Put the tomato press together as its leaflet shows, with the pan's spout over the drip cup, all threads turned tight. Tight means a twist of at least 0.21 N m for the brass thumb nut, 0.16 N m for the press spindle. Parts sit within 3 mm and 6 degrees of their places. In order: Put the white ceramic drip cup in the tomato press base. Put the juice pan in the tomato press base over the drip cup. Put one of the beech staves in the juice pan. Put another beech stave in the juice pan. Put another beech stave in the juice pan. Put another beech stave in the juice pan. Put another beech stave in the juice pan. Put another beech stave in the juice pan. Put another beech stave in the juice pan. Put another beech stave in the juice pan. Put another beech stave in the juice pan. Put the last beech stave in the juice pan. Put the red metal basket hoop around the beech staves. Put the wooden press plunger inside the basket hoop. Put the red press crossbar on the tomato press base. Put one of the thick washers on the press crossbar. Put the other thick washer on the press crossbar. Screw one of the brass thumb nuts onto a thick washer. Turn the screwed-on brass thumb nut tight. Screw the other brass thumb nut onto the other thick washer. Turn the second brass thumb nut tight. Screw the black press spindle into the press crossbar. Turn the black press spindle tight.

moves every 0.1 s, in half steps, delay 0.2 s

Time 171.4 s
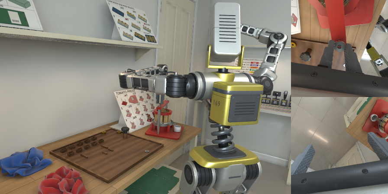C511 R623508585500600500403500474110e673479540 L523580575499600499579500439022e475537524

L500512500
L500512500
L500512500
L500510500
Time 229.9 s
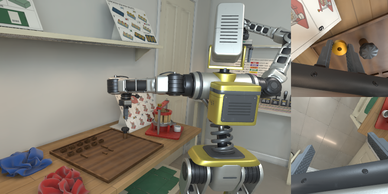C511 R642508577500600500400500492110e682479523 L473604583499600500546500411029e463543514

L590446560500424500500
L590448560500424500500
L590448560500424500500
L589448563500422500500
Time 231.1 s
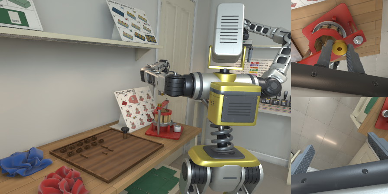C511 R642508577500600500400500492110e682480523 L535570622500600499578501563029e510529556

L513504511
hold
L500500500500500500500
hold
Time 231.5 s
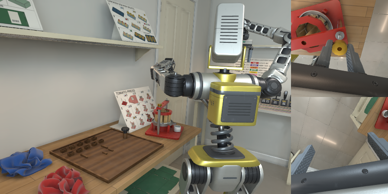C511 R642508577500600500400500492110e682480523 L539570625500600500569500572029e517528558

Re504492500 L500502500
L500514500
L500528500
L498536501499500498500
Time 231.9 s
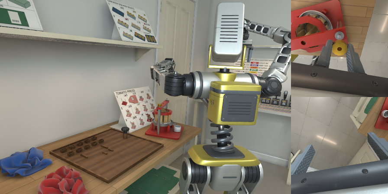C511 R642508577500600500400500492110e683479523 L539572625500600500569500572029e516528558

L498534501
L499528498
L500522500
L500518500
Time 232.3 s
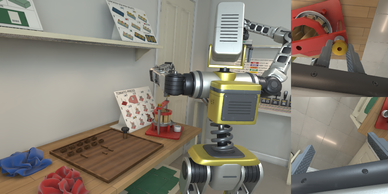C511 R642508577500600500400500492110e683479523 L539578625501600499569500572029e515532558

L500516500
L500510500
hold
hold
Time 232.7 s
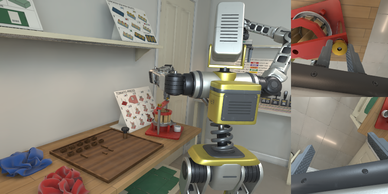C511 R642508577500600500400500492110e683479523 L539581625501600500569500572029e515533558

L500502500500532500500
L500502500500566500500
L500502500500590500500
L500502500500604500500
L500502500502610499500
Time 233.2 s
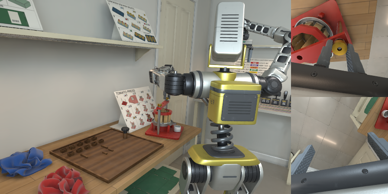C511 R642508577500600500400500492110e683479523 L539581625501600499593500537029e515533558

L500502500502610499500
L500502500502610499500
L500502500499610498500
L500502500499610498500
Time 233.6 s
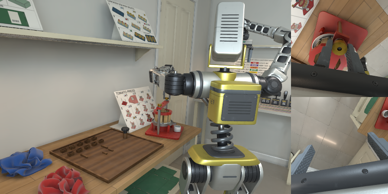C511 R642508577500600500400500492110e683479523 L539581625500600500594500465029e514533558

L500502500502612499500
L500502500501612497500
L500502500499610498500
L500502500500610500500
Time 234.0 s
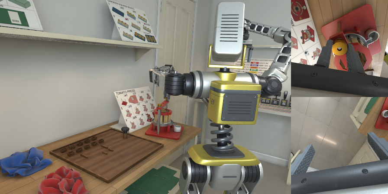C511 R642508577500600500400500492110e683479523 L539581625501600500526499404029e514533558

L500502500500610500500
L500502500500610500500
L500502500502610499500
L500502500502612499500
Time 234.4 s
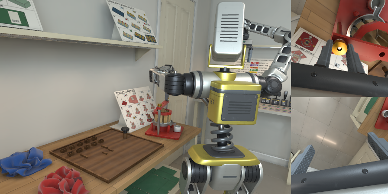C511 R642508577500600500400500492110e683479523 L539581626500600499455500411029e515532558

L500502500500612500500
L502502499500610500500
L500502500500602500500
L499502498500564500500
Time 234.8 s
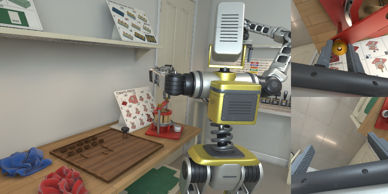C511 R642508577500600500400500492110e683479523 L539581626500600500401500484029e515532558

L499502498500522500500
hold
hold
L500500500500500500500
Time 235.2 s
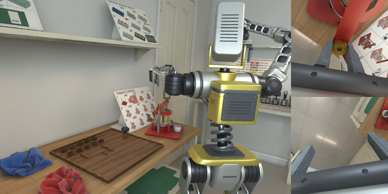C511 R642508577500600500400500492110e683479523 L539581626500600500401500513029e514532558

hold
hold
hold
L500500500500500500510
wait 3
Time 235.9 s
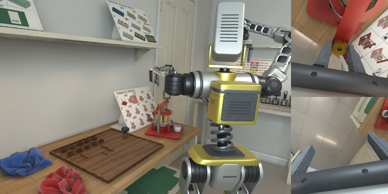C511 R642508577500600500400500492110e683479523 L539581626500600500401500513039e515532558

L500500500500486500500
L499502498499454498500
L499502498499424498500
L500502500498402501500
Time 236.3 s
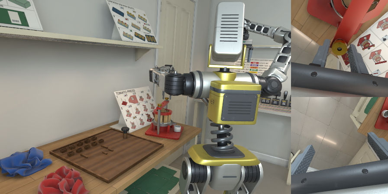C511 R642508577500600500400500492110e683479523 L539582625501600500400501497039e514532558

L500500500498390501500
L500500500500384500500
L500500500500384500500
L500500500498384501500
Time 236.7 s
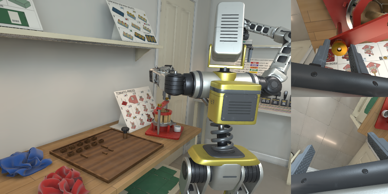C511 R642508577500600500400500492110e683479523 L539582625501600500441500419039e514532558

L500500500498384501500
L500500500500384500500
L500500500500386500500
L500500500498386501500
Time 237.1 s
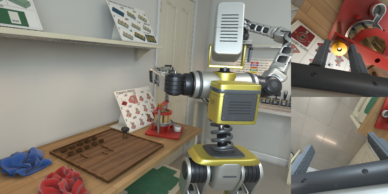C511 R642508577500600500400500492110e683479523 L539582625501600500525499403039e514533558

L500500500498384501500
L500500500498384501500
L500500500500384500500
L500500500501384502500
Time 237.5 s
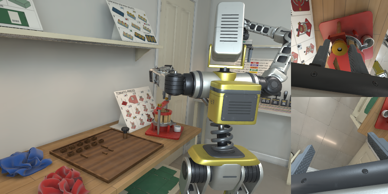C511 R642508577500600500400500492110e683479523 L539582625501600499585499448039e515533558

L500500500499384503500
L500500500498384501500
L500500500500384500500
L500500500500384500500
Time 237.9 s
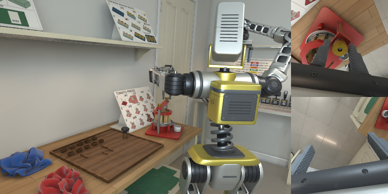C511 R642508577500600500400500492110e683479523 L539582625500600499595500533039e515533558

L500500500498386501500
L500500500498386501500
L500500500500402500500
L500500500500446500500
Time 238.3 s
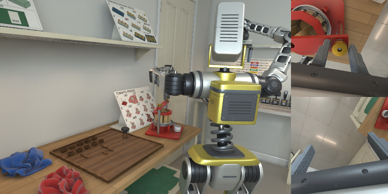C511 R642508577500600500400500492110e683479523 L539582625501600499535500593039e515533558

L500500500500484500478
hold
L500500500500502500500
hold
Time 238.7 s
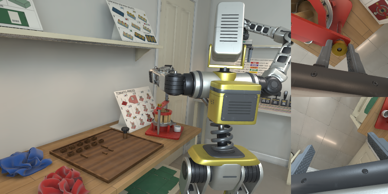C511 R642508577500600500400500492110e683479523 L539582625501600500512500599029e514533558

L499500498500514500500
L499500498500544500500
L500500500500576500500
L500500500500600500500
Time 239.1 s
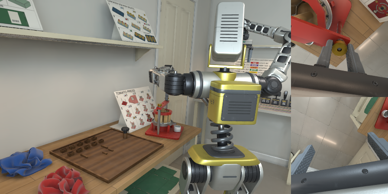C511 R642508577500600500400500492110e683479523 L539582626501600500535500594029e514533558

L499500498500612500500
L499500498502614499500
L499500498502616499500
L499500498500616500500
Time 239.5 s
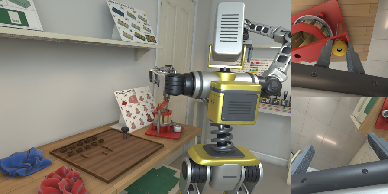C511 R642508577500600500400500492110e683479523 L539582626500600500588500547029e514533558

L499502498499616498500
L499502498499616498500
L499502498500616500500
L499502498502616499500
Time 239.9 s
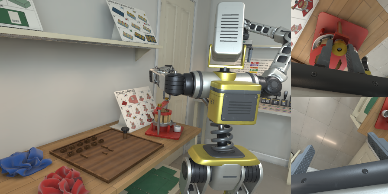C511 R642508577500600500400500492110e683479523 L539582626500600499592499461029e515533558

L499502498501616497500
L499502498499616498500
L499502498500616500500
L499502498500616500500
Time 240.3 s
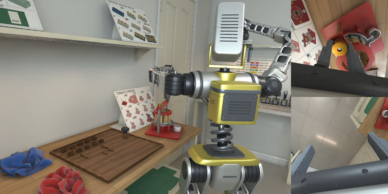C511 R642508577500600500400500492110e683479523 L539582626501600500529500404029e514532558

L499502498500616500500
L499502498500616500500
L499502498500616500500
L499502498500616500500
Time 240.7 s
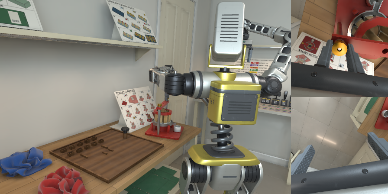C511 R642508577500600500400500492110e683479523 L539582625501600500444500417029e514532558

L499502498500616500500
L500502500500616500500
L500502500499598498500
L499500498499552498500
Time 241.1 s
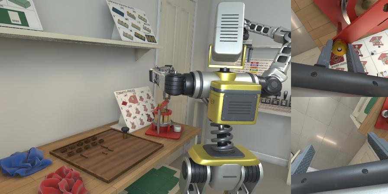C511 R642508577500600500400500492110e683479523 L539582625500600499400500490029e515532558

hold
hold
L500500500502500499511
hold
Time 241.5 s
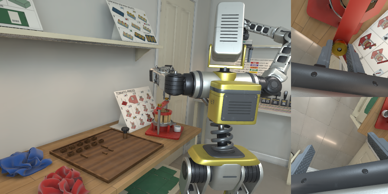C511 R642508577500600500400500492110e683479523 L539582625500600499401500514030e515532558

L500500500500496500500
L500500500500472500500
L500500500500440500500
L500500500500410500500
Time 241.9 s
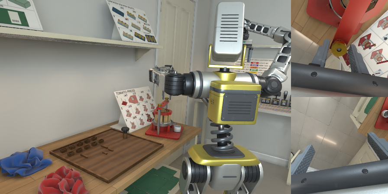C511 R642508577500600500400500492110e683479523 L539582625500600500400500499040e514532558

L500500500498392501500
L500500500498386501500
L500500500500386500500
L500500500500386500500
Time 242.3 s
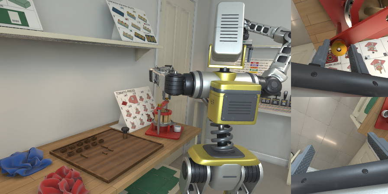C511 R642508577500600500400500492110e683479523 L539582625500600499432500427040e515532558

L500500500500384500500
L500500500500384500500
L500500500500384500500
L500500500498384501500
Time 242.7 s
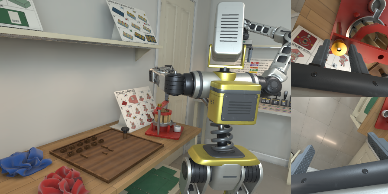C511 R642508577500600500400500492110e683479523 L539582625501600500513499401040e514532558

L500500500498384501500
L500500500500384500500
L500500500500386500500
L500500500498386501500
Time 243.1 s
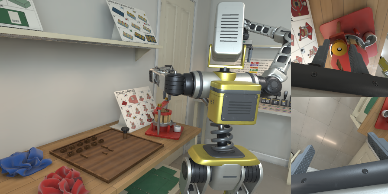C511 R642508577500600500400500492110e683479523 L539582625501600500585499447040e514532558

L500500500498384501500
L500500500499384503500
L500500500498384501500
L500500500500384500500
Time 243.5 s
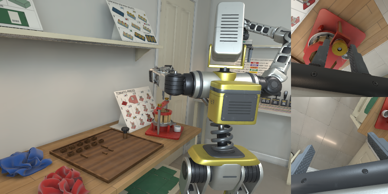C511 R642508577500600500400500492110e683479523 L539582625500600499598500521040e514533558

L500500500500384500500
L500500500498384501500
L500500500498388501500
L500500500500424500500
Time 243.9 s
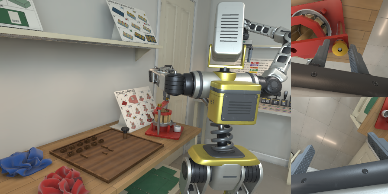C511 R642508577500600500400500492110e683479523 L539582625501600499546500589040e514533558

L500500500500470500478
hold
hold
hold
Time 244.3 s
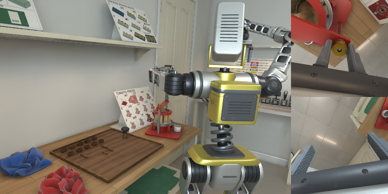C511 R642508577500600500400500492110e683479523 L539582626501600500513500599029e514533558

L502500499500504500500
L502500499500528500500
L502500499500560500500
L502500499500590500500
L502500499500608500500
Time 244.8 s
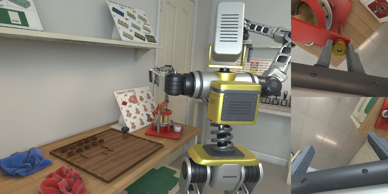C511 R642508577500600500400500492110e683479523 L539582626501600500528500596029e514533558

L501500497502616499500
L501500497502618499500
L499500498500616500500
L498500501500616500500
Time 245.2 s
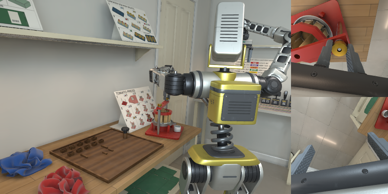C511 R642508577500600500400500492110e683479523 L539582625501600500588500547029e514533558

L500500500501616497500
L500500500501616497500
L500500500500616500500
L500500500500616500500
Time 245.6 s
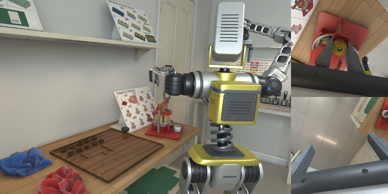C511 R642508577500600500400500492110e683479523 L539582625500600499587499451027e514532558

L500500500501616497500
L500500500501616497500
L500500500499616498500
L500500500500614500500
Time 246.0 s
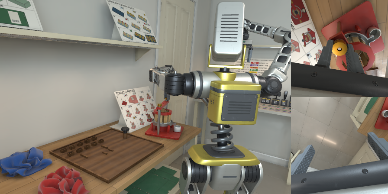C511 R642508577500600500400500492110e683479523 L539582625500600500518500402027e514532558

L502500499501614497500
L502500499499616498500
L501500497500616500500
L501500497502616499500
